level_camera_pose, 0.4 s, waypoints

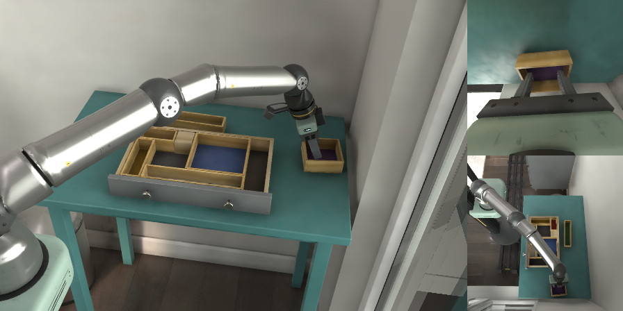R 254 836 1047, 39 92 -1, 2 0 100, 50. Camera 884, 2 64 77, 100 -4 0
R564709512539592499502500600050

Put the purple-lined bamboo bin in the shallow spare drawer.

R564713512
